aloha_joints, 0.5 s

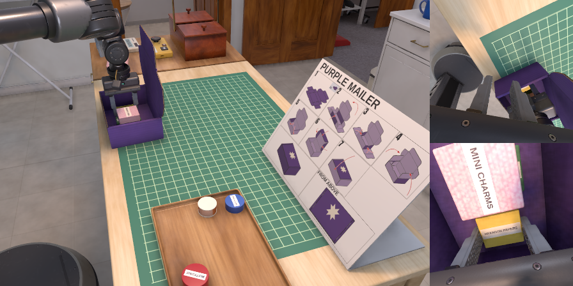R joints 88 -11 -116 68 -66 8 90, 526 38 19, 0 0 -100, -99 17 0, 58. L joints 100 34 -103 101 -70 12 19, 535 195 162, 0 -22 -97, 65 -74 17, 29. Torso joints 773. Base. Camera 259 -1010 624, 41 70 -58, 86 -50 0
[1.748, 0.597, -1.790, 1.761, -1.218, 0.212, 0.330, 0.26, 1.541, -0.185, -2.016, 1.182, -1.148, 0.132, 1.574, 0.53, 0.773, 0.000, 0.000, 0.000]

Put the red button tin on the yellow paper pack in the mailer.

[1.749, 0.597, -1.790, 1.764, -1.218, 0.211, 0.333, 0.26, 1.599, -0.168, -1.969, 1.236, -1.196, 0.153, 1.603, 0.65, 0.773, 0.000, 0.000, 0.000]
